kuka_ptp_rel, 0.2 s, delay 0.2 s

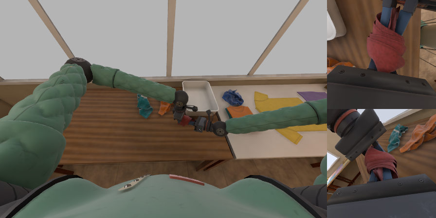R joints 87 62 -139 131 90 27 171, 511 -143 185, 41 88 -23, 78 -47 -41, 9. L joints 81 20 -107 117 74 -69 -14, 524 -118 161, -6 -13 -99, -91 41 0, 17. Torso joints 843. Base. Head 0 52. Camera 139 -5 794, 61 0 -79, 0 -100 0

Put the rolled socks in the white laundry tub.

R: GRIP(12.2)
L: PTP_REL {A1 -0.03, A2 0.55, A3 -0.09, A4 0.09, A5 -0.05, A6 0.12, A7 -0.44}
L: GRIP(9.9)
